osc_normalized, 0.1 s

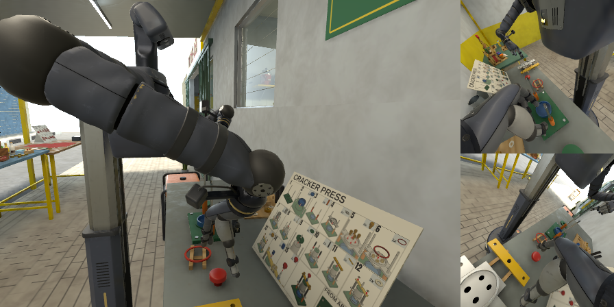R 230 -435 180, 0 1 -100, -34 94 1, 96, tips 15 -13 123, 24 104 125, 6 106 125, -10 40 66, -22 39 60. L 277 161 287, -34 3 -94, 12 99 -1, 23, tips 15 -21 124, 15 -73 126, 6 -43 74, -10 -40 66, -21 -39 60. Base. Camera 162 -871 466, 20 97 -17, 98 -20 1

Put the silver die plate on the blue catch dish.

[-0.048, -0.091, -0.107, -0.004, 0.002, -0.079, -1.00, 0.000, 0.000, 0.000, 0.000, 0.000, 0.000, 0.000, 0.000, 0.000, 0.000, 0.000, 0.000, 0.000, 0.000, 0.000, 0.064, 0.126, 0.056, 0.000, -0.066, 0.062, 0.53, 0.000, 0.000, 0.000, 0.000, 0.000, 0.000, 0.000, 0.000, 0.000, 0.000, 0.000, 0.000, 0.000, 0.000, 0.000, 0.000, 0.000, 0.000]
